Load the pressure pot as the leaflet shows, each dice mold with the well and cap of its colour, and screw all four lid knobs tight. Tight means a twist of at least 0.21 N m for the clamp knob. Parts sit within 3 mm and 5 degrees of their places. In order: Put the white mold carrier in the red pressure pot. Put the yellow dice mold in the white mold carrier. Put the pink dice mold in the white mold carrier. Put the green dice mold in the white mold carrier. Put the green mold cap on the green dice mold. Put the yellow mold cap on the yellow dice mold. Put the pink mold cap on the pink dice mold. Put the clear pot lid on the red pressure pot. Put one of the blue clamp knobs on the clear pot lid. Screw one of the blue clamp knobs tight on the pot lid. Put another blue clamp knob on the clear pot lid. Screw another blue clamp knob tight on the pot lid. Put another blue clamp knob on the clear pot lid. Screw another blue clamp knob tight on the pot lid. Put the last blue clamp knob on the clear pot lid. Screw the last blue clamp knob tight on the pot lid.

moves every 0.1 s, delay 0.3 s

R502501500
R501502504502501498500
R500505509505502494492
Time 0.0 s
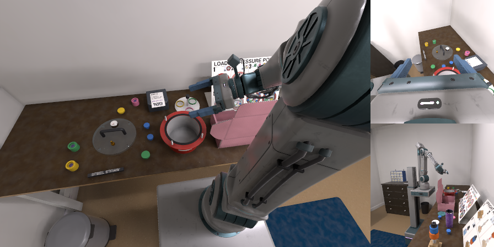C554 R507595340408540501503503600110e540516277 E491554

R498509518510504487500
R496513529515507479492
R495516539520510472500
R496518545524511469491
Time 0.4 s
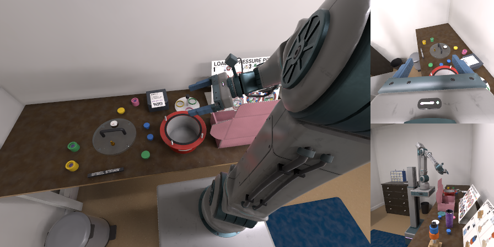C554 R506596343411545505505498600102e539516275 E491554

R497518550525511468500
R498519552524510469488
R499517549520507473500
R501518541515504479500
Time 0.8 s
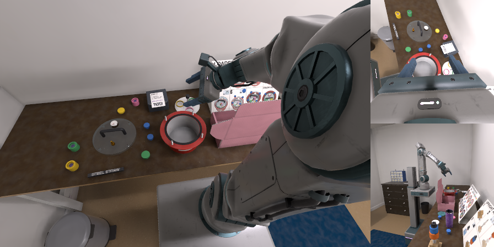C554 R504603360438571532510466594085e536516267 E491554

R503519536511502484500
R506521535509501485487
R507524542507499486500
R504527549507496488486
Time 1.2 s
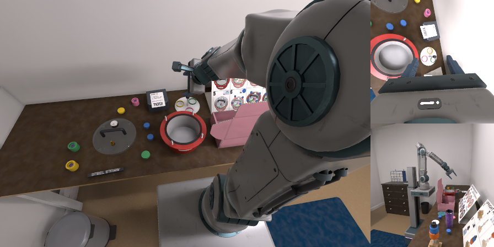C554 R504610379469577555500442581073e535516272 E491554

R504536552504493489500
R506541551500490488500
R505545547490489487500
R505546541480488486500e477534564
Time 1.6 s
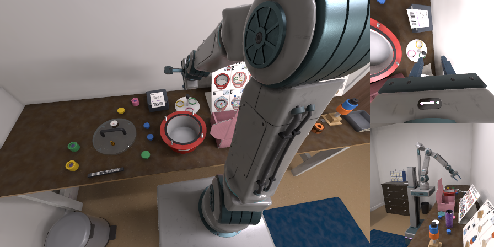C554 R503619397482577562485436575046e535519292 E491554

R506544531473489486500e480539562
R508540522469491488500
R507536515470493490500
R505534510475495493500
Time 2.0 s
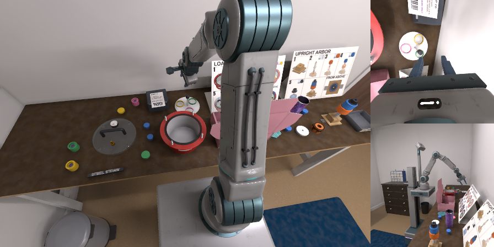C554 R505637416489590543462456581046e531529319 E491554

R504528505484497496500
R503521501493499498500
R501511498498500499500
R499503496500500500500
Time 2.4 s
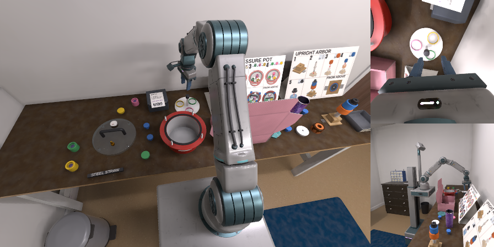C554 R506652421499600503451496587046e527549342 E491554

R497498495
hold
hold
hold
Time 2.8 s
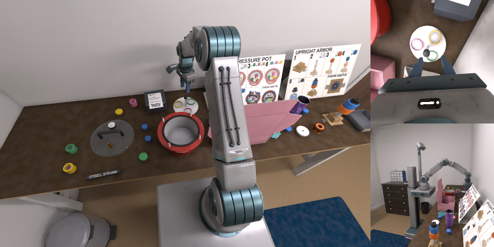C555 R503658418500600499451501587046e520554341 E491554

hold
hold
hold
hold
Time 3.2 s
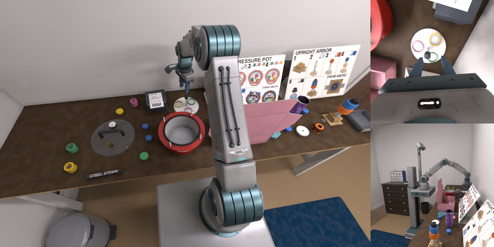C555 R504656419500600500450500587046e522553343 E491554

hold
R504502501
R505502501
hold
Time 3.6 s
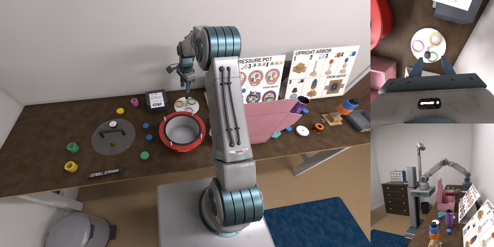C555 R505656420500600500450500587046e524554345 E491554

hold
hold
hold
hold
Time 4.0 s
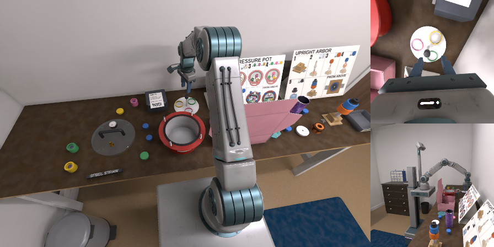C555 R506657420500600500450500587046e524554344 E491554

hold
hold
hold
hold
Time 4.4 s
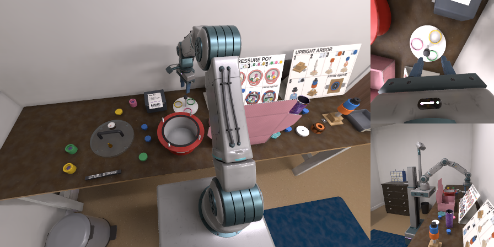C555 R504657418500600499451500587046e521554341 E491554

R501501498
R500500497
hold
hold
